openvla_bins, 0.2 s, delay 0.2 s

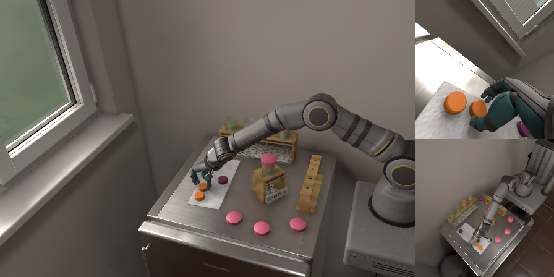R -19 163 1358, 9 83 55, -76 -30 58, 40, tips 12 13 104, 18 66 105, 3 66 105. Base. Camera 906, -8 -83 -55

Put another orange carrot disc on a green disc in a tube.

128 128 128 128 128 128 84 128 129 128 128 126 128 128 126 128 128 128 128
